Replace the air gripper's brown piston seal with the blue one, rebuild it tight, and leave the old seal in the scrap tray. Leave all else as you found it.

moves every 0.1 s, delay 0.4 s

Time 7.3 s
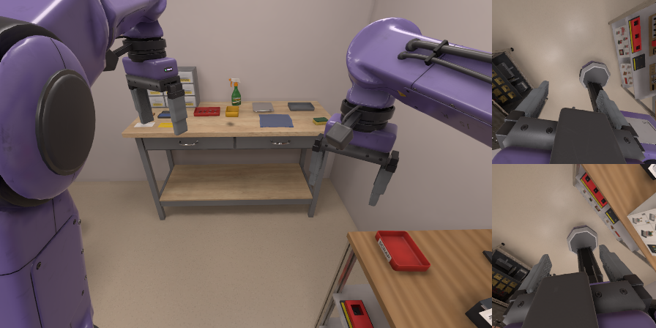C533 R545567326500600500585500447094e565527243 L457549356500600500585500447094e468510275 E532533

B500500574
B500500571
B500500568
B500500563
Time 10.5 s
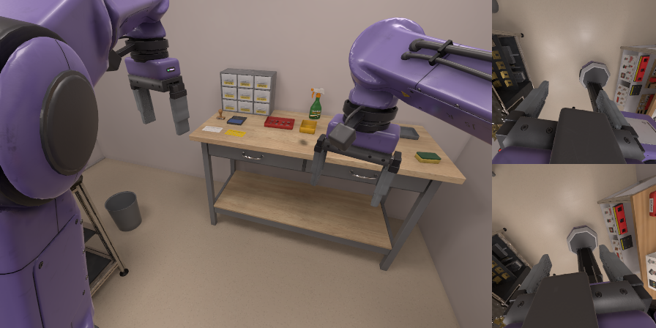C533 R546567325500600500585500447094e562527243 L458549357500600500585500447094e463510270 E532533

B554497443
B548497451
R498499497 B540498459
B532498468
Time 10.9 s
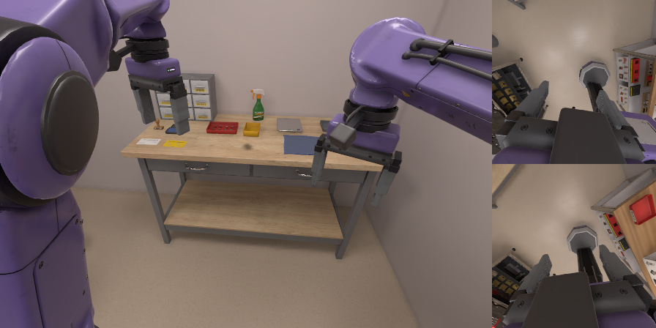C533 R546567325500600500585500447094e562527243 L458549356500600500585500447094e463510271 E532533

L497498496 B523499477
B513499487
R496498498 L495499497
hold
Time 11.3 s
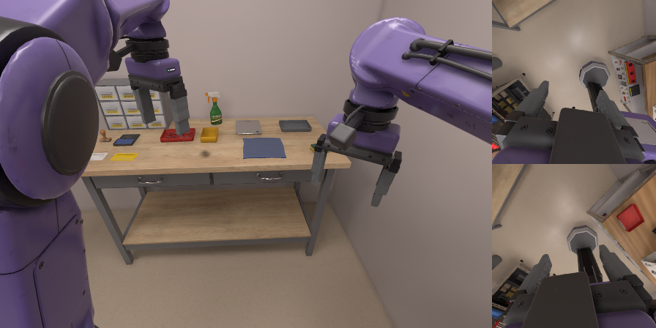C533 R545567325500600500585500447094e563527244 L458549356500600500585500447094e464510272 E532533

L496499497
hold
R502501501
hold
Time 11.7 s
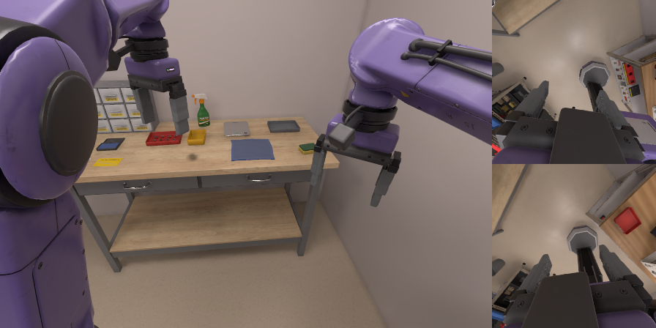C533 R545567325500600500585500447094e564527245 L458549356500600500585500447094e466510274 E532533

hold
hold
hold
hold
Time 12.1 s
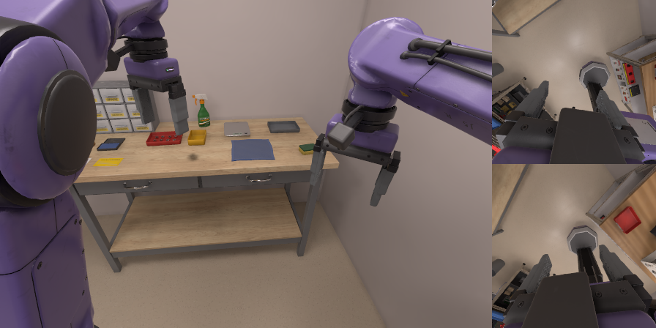C533 R545567326500600500585500447094e564527245 L458549356500600500585500447094e466510274 E532533

hold
hold
E491502
E470506
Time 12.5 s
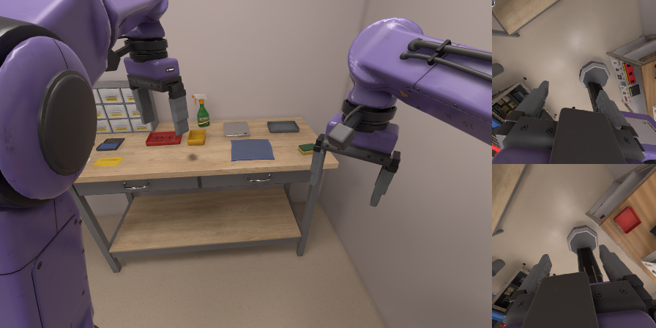C533 R545567326500600500585500447094e565527245 L458549356500600500585500447094e466510275 E532533

E440512
E407518
E378523
E357528
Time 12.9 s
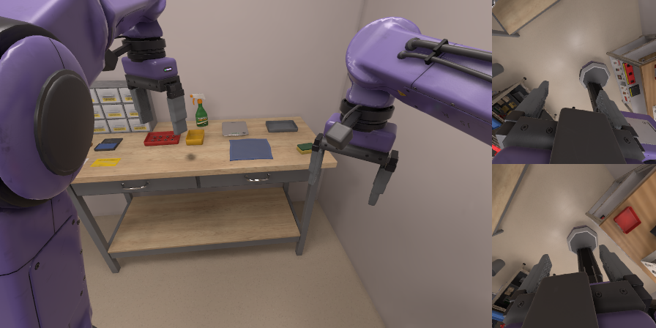C534 R543567326500600500586500448094e564527246 L455549356500600500586500448094e465510274 E531534

E344530
E341531
E347530
E362527
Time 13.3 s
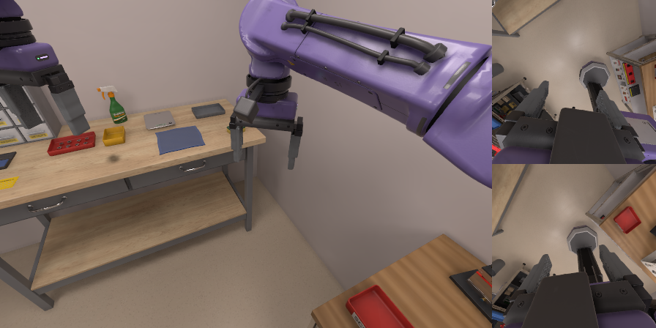C538 R501565335500600500599500485094e551525269 L409547329500600500599500485094e449508257 E509538

E387522
E418516
E452509
hold
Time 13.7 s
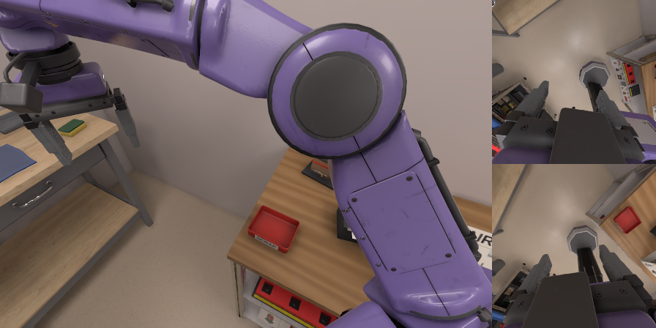C545 R433562314500600500587500549094e513522292 L365544251500600500587500549094e441505220 E471546

hold
hold
hold
hold
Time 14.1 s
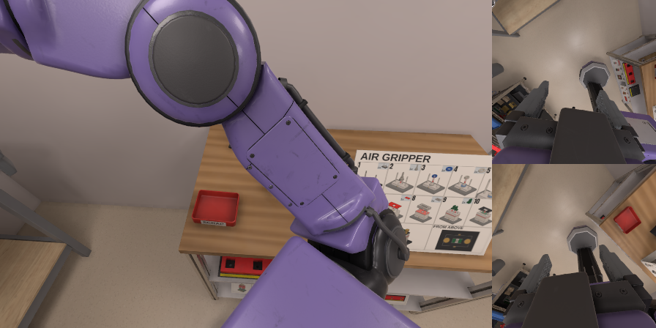C549 R408560286500600500565500576094e490520293 L365542204500600500565500576094e447504201 E451549

hold
R509506512500507500460
R519512524500514500460
R530519539500522500469
R538524549500527500500
R542527554500530500500e543484528
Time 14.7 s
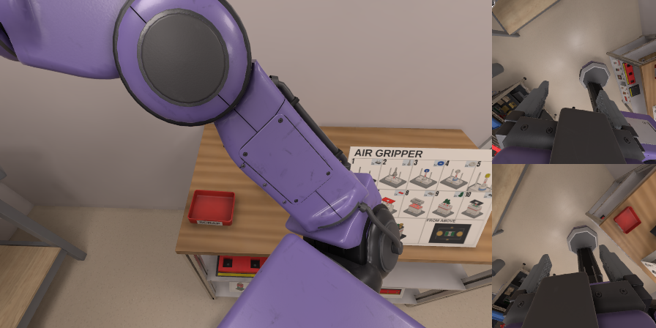C549 R407560285500600500564500577094e489520293 L365542202500600500564500577094e447504200 E450549

R543528555500531500500
R543529555500531500500
R543529555500531500500
R543529556500532500500e536495519
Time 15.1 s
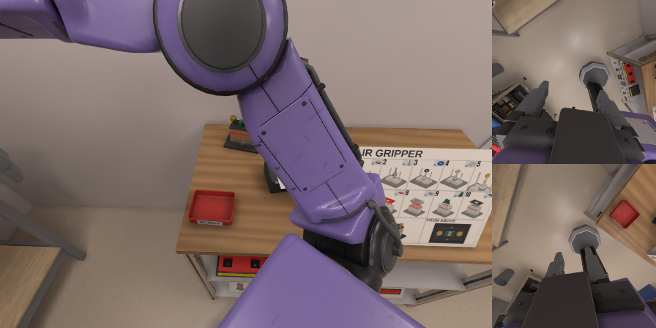C549 R414565294500600500577500564042e498516299 L365542202500600500564500577094e448504200 E450549

R544528556500532499500e533497518
R544528556500532499500
R544529556500532499500
R543529556500532500500
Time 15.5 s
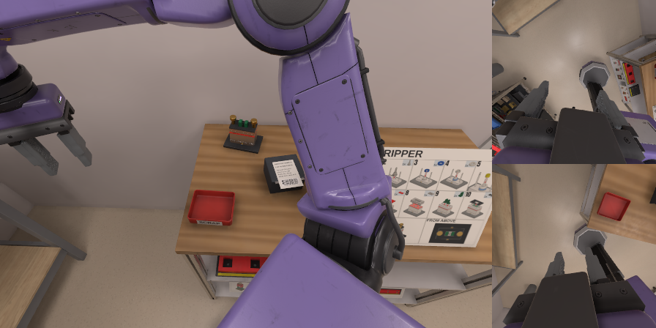C549 R427574311500600500594500535042e511512306 L365542202500600500564500577094e447504200 E450549

R543529556500532500500e523502513
R543528556500531500500e521504513
R543529556500531500500e518505514
R543529556500532500500e515506513
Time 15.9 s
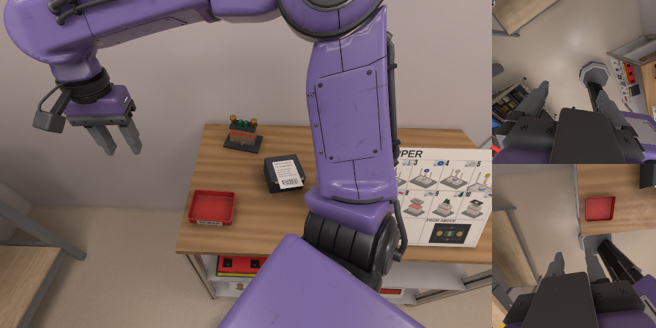C549 R441583329500600500600500501042e521511312 L365542202500600500564500577094e447504200 E450549

R543529556501532499500e512507513
R543529556501532499500
R543529556501532499500
R543528556501532500500
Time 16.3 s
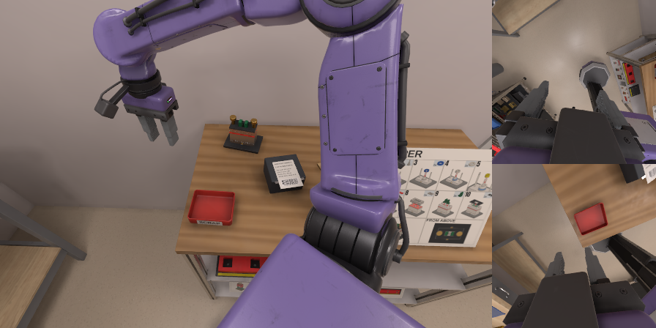C549 R454592347500600499594500467042e528512316 L365542202500600500564500577094e447504200 E450549

R543528556500532500500e504514518
R543529556500532500500e504516521
R543529556501532500500e502519523
R543529556501531499500e500521523
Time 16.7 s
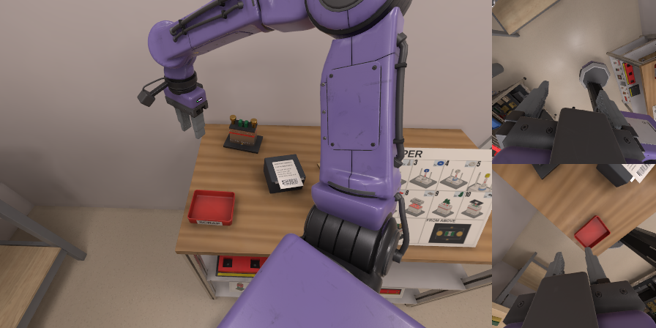C549 R467601364500600499577500437042e531514320 L365542202500600500564500577094e447504200 E450549

R543529556501531499500e499524524
R543529557501532499500
R543529557501532500500
R543529557501532500500
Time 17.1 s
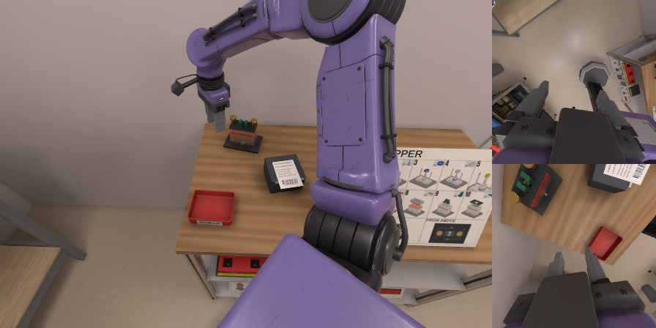C549 R480610381500600499551499414042e532519326 L365542202500600500564500577094e447504200 E450549

R542528555501531500500
R536524547501526500500
R527518535501519500500
R516510522501512500500
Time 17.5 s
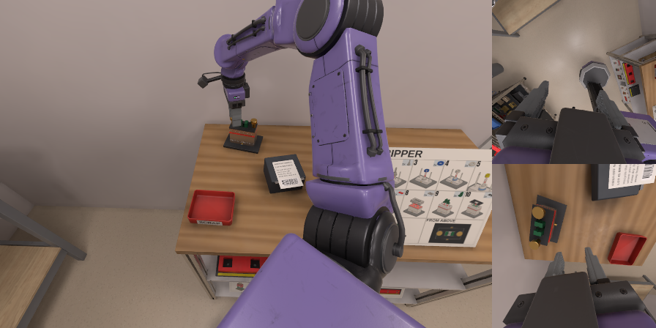C549 R493619399500600499520499402042e531527334 L365542202500600500564500577094e447504200 E450549

hold
hold
R500500501
hold
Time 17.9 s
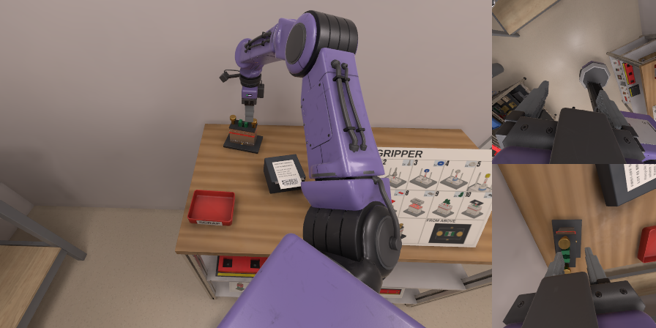C549 R505627414500600499490499401042e530538342 L365542202500600500564500577094e447503199 E450549

hold
hold
hold
hold
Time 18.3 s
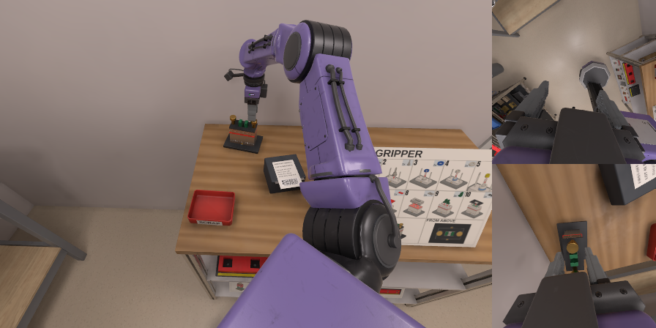C549 R507628417500600500484500401042e530541343 L365542202500600500564500577094e447504200 E450549

hold
R501500500
R503500501
R504500501
R504501501
R503512500
R501522500e501511505
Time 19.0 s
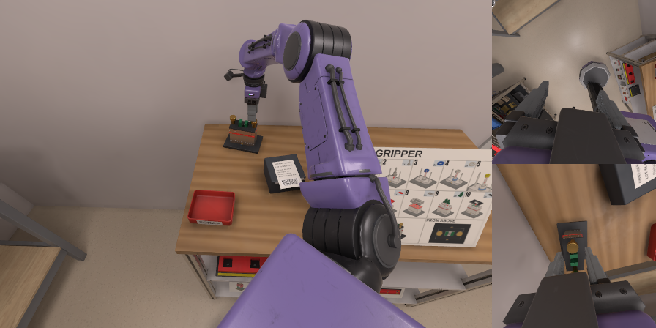C549 R507629417500600500485500401042e530541343 L365542202500600500564500577094e447504200 E450549

R501526500e501513506
R500521500
R500513500
hold
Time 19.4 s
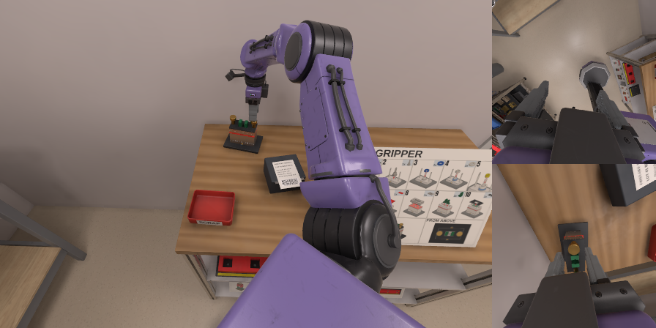C549 R508629417500600500485500401042e531541343 L365542202500600500564500577094e447504200 E450549

hold
hold
R500500500500500500474
hold
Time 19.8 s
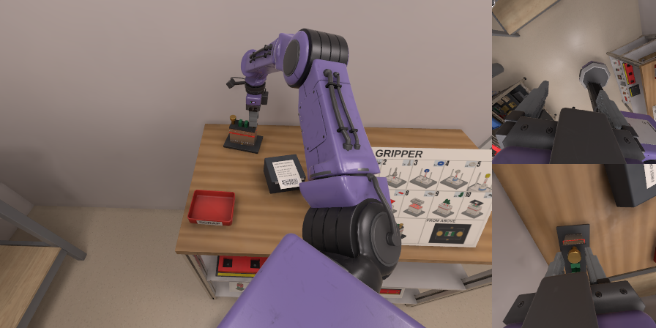C549 R508636417500600499485500401042e531545345 L365542202500600500564500577094e447503199 E450549

hold
hold
hold
hold
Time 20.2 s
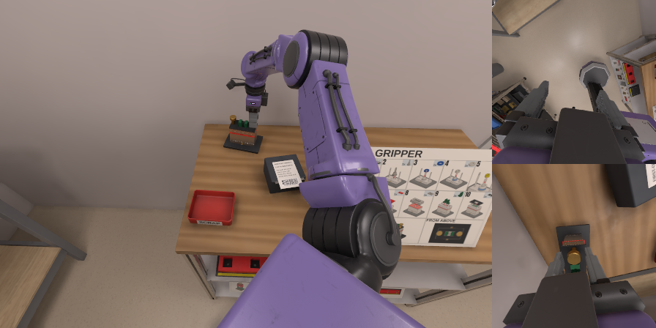C549 R508637417500600500485500401036e531545345 L365542202500600500564500577094e447504200 E450549

R500500500500475500500
R500500500500450500500
R500500500500429500500
R500500500500421500500e522508504
R500500500500418501500
R500500500500417501500
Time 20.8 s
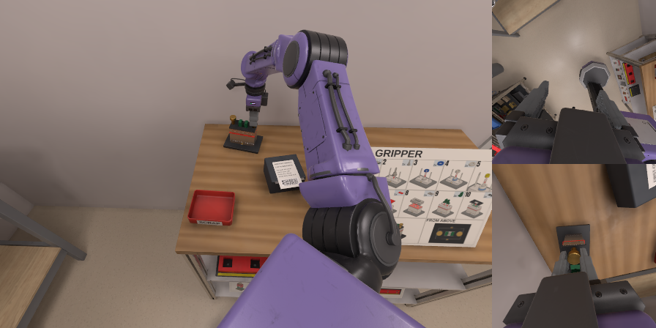C549 R508637417500600500489500401024e531545345 L365542202500600500564500577094e447504200 E450549

R500500500499417501500
R500500500499417500500
R500500500500417500500e518514504
R500500500500417500500
